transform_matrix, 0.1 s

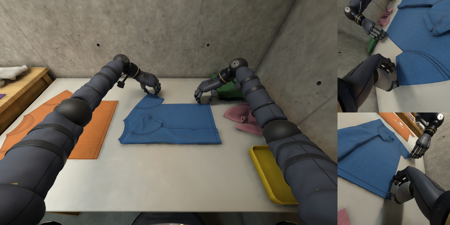R 633 -188 25, 0 2 -100, 4 100 2, 30, tips 15 24 124, 21 70 126, 4 69 125, -13 69 122, -28 72 109. L 705 96 27, 26 -8 -96, 17 98 -3, 31, tips 15 -24 125, 21 -69 125, 4 -70 126, -13 -70 122, -28 -72 109. Base. Head 0 49. Camera 129 0 509, 66 0 -75, 0 -100 0
right matrix: -0.999 0.035 -0.002 0.633 0.035 0.999 0.021 -0.188 0.003 0.021 -1.000 0.025; gripper: 0.030; thumb: 0.015 0.024 0.124; index: 0.021 0.070 0.126; middle: 0.004 0.069 0.125; ring: -0.013 0.069 0.122; little: -0.028 0.072 0.109
left matrix: -0.949 0.175 0.263 0.705 0.160 0.984 -0.079 0.096 -0.273 -0.033 -0.962 0.027; gripper: 0.031; thumb: 0.015 -0.024 0.125; index: 0.021 -0.069 0.125; middle: 0.004 -0.070 0.126; ring: -0.013 -0.070 0.122; little: -0.028 -0.072 0.109
base: 0.000 0.000 0.000
head: -0.001 0.850

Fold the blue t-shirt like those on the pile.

right matrix: -0.999 0.035 0.002 0.633 0.035 0.999 0.021 -0.188 -0.002 0.021 -1.000 0.023; thumb: 0.015 0.024 0.125; index: 0.021 0.069 0.126; ring: -0.013 0.070 0.122; little: -0.028 0.071 0.110
left matrix: -0.949 0.175 0.263 0.705 0.159 0.984 -0.079 0.097 -0.272 -0.033 -0.962 0.025; index: 0.021 -0.070 0.125; middle: 0.004 -0.070 0.125; ring: -0.013 -0.069 0.122
